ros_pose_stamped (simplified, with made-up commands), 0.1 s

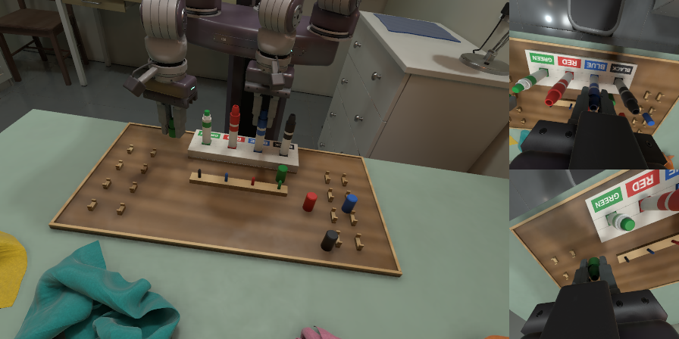R 433 -145 101, 0 1 -100, 17 99 1, 21. L 373 46 125, 0 0 -100, 2 100 0, 22. Base. Camera 941 51 465, -75 -1 -66, -12 99 12
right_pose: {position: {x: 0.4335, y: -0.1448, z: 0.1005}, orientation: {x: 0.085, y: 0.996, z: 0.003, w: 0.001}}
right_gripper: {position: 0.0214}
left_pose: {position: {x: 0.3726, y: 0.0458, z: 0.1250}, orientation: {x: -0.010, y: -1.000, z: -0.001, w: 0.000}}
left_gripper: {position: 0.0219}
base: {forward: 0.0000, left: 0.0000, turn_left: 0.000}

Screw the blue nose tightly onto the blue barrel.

right_pose: {position: {x: 0.4335, y: -0.1445, z: 0.1005}, orientation: {x: 0.085, y: 0.996, z: 0.003, w: 0.001}}
right_gripper: {position: 0.0003}
left_pose: {position: {x: 0.3728, y: 0.0462, z: 0.1244}, orientation: {x: -0.066, y: -0.998, z: -0.002, w: 0.000}}
left_gripper: {position: 0.0121}
base: {forward: -0.0001, left: 0.0002, turn_left: 0.000}
